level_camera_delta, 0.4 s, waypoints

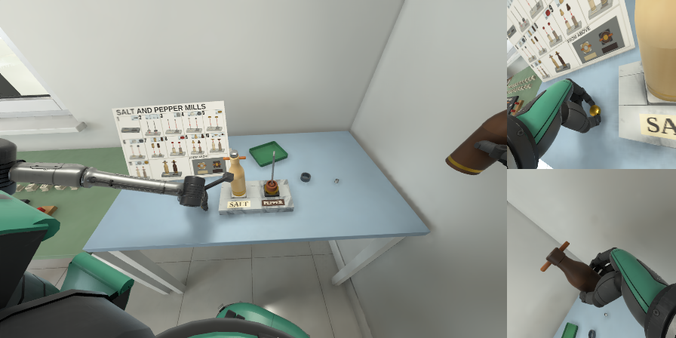R 414 180 239, -40 14 90, 91 0 41, 47, tips 15 13 124, 21 75 125, 4 76 125, -12 74 121, -28 90 109. L -196 515 351, 1 100 0, 53 -1 -85, 11, tips 16 -28 125, 16 -64 125, 7 -45 63, -10 -43 56, -22 -42 51. Base. Head 21 40. Camera 532, -2 70 72, 100 3 0

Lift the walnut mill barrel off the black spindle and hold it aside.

R500500500500500500486t501518498i500490498m500495499r500497500l500500500 L500500500500500500509t500507500i500493500m500501502r500501502l500501501 B500500500 E500500
